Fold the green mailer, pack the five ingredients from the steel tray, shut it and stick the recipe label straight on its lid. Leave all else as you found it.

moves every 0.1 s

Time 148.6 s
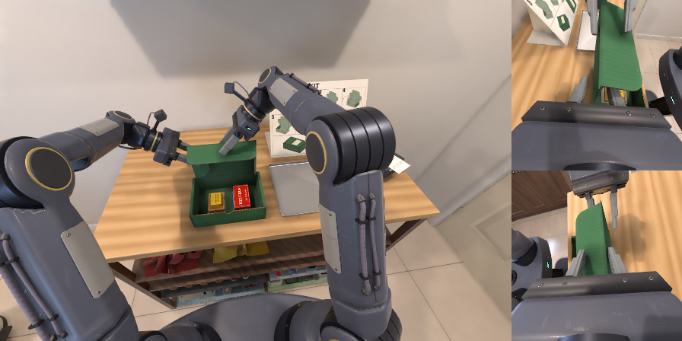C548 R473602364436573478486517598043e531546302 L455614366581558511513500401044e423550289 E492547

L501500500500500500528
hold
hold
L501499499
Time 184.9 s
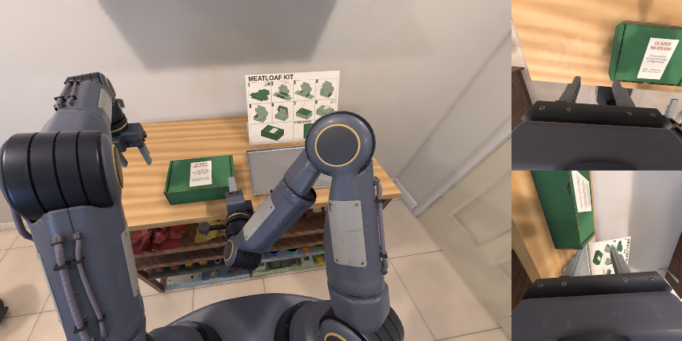C548 R481626348479518596496402517050e533552310 L408612357500600503599500516060e446544287 E492547

R501500499
R501500499
hold
hold
R516489501501500500520
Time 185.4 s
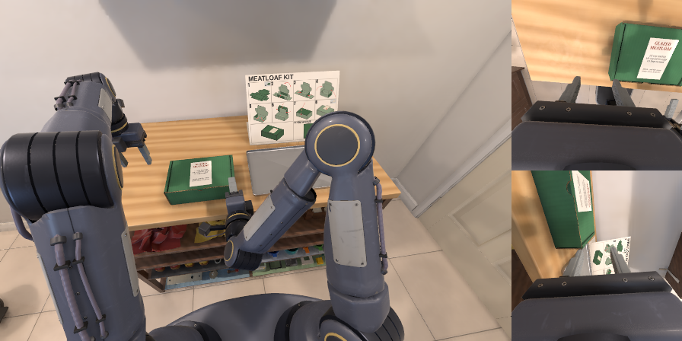C548 R481627348480518596496402517050e533552310 L408612357500600503599500516060e446544287 E492547

R532478504
R538475504
R537475504e550480468
R533477504e545484466
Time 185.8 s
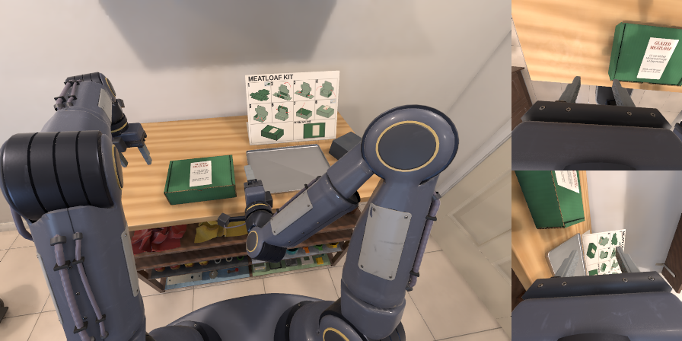C547 R495617351479517596496401517070e552543299 L408612357500600503599500516060e446544287 E492547

R529480504
R516488501
R505496499
hold
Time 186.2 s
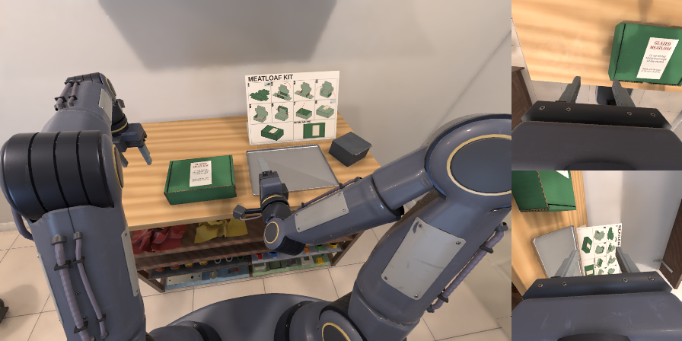C547 R503611352479517596496401517070e562539290 L408612357499600503599500516060e446544287 E492547

hold
hold
hold
hold
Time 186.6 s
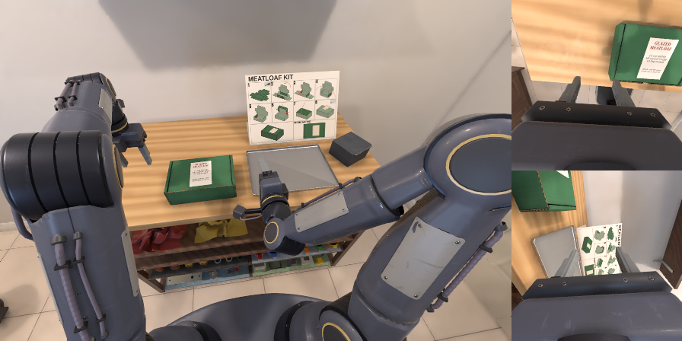C547 R503612352479517596496401517070e562539290 L408612357499600503599500516060e446544287 E492547

hold
hold
hold
hold
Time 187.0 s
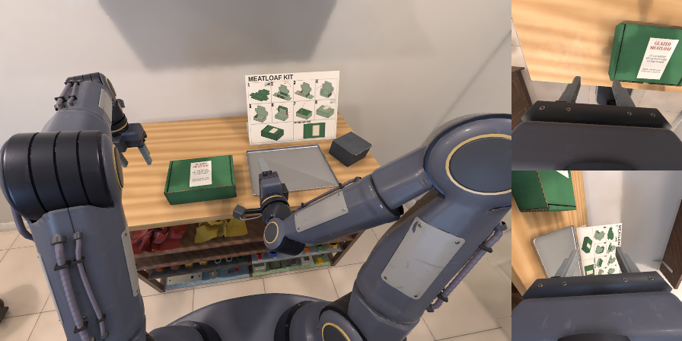C547 R503612352479517596496401517070e562539290 L408612357499600503599500516060e446544287 E492547

done
